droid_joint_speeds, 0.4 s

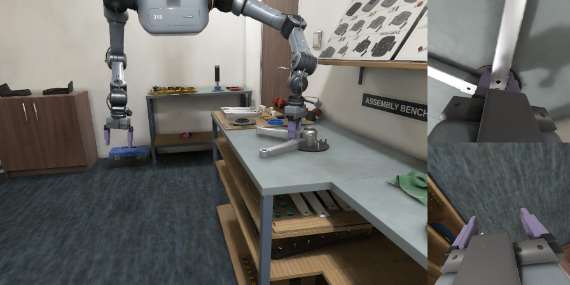R joints -42 12 -4 112 2 -68 21, 171 -295 -10, 4 -11 -99, -21 -97 10, 94. L joints 31 63 -63 81 -58 -19 -44, 381 460 39, 1 0 -100, -64 77 0, 34. Torso joints 539. Base. Camera 1425 -28 363, -94 13 -30, 15 99 -3

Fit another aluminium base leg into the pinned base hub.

[0.00, 0.00, 0.00, 0.00, 0.00, 0.00, 0.00, 0.00, -0.02, -0.07, -0.03, -0.12, 0.08, 0.00, -0.07, 0.52, 0.000, 0.000, 0.000, 0.000]
